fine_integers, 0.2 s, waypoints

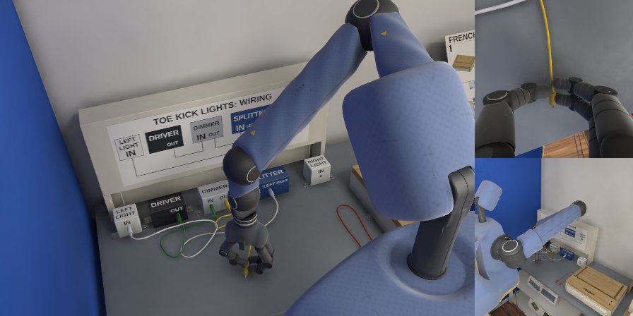R 558 17 18, -1 1 -100, -62 -78 0, 2, tips 0 -15 158, 15 6 159, -15 12 160. Base. Camera -168 310 1030, 73 -28 -63, -40 -91 -6
55821,1730,1784,-29630,10375,167,166,0,-1533,15846,1517,591,15936,-1517,1175,16014,0,0,0

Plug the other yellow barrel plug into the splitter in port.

56698,751,7159,-26314,14865,-1121,0,0,-801,15466,1517,192,15750,-1517,470,15711,5,1,2
